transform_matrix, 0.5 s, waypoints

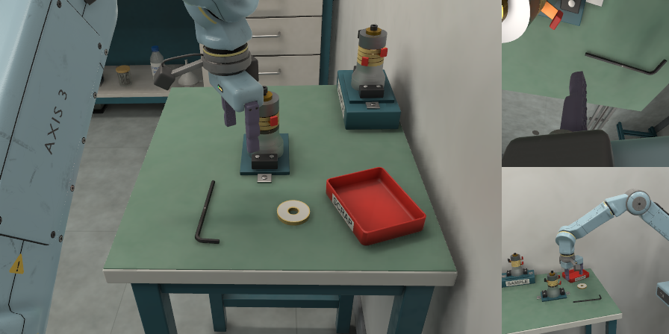R 651 -116 117, -1 -1 -100, -89 -46 1, 72. Camera 7 -191 504, 80 6 -60, 5 -100 -4
matrix: 0.465 -0.885 -0.008 0.651 -0.886 -0.465 -0.006 -0.116 0.002 0.010 -1.000 0.117; gripper: 0.072

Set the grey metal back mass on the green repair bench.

matrix: 0.958 -0.288 -0.006 0.698 -0.288 -0.958 -0.003 -0.131 -0.005 0.005 -1.000 0.143
